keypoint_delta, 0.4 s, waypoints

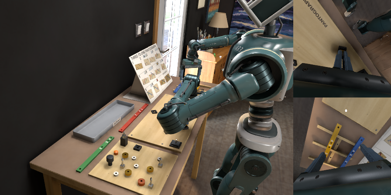R 301 539 1455, -1 100 0, -95 0 -30, 110. L 217 599 1010, -1 100 0, 28 0 -96, 5. Base. Camera 642, 2 43 90, 100 -4 0

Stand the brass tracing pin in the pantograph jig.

R500500500 L499510501501500503503501494 B500500500
